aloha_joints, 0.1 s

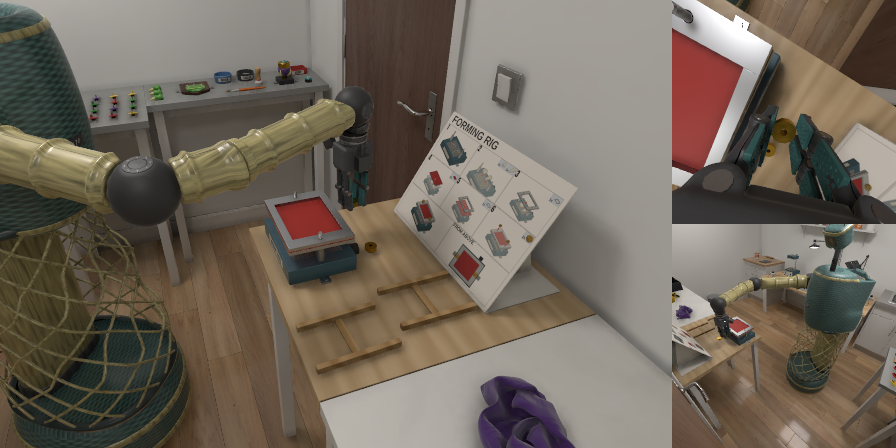R joints 86 13 96 73 84 94 -76, 860 94 101, 1 0 -100, 71 71 0, 27. Torso joints 642. Base. Camera 1048 -918 706, -18 81 -55, 98 22 0
[1.496, 0.221, 1.677, 1.266, 1.470, 1.632, -1.318, 0.24, 0.642, 0.000, 0.000, 0.000]

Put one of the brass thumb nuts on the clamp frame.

[1.524, 0.241, 1.676, 1.322, 1.499, 1.646, -1.570, 0.00, 0.641, 0.000, 0.000, 0.000]
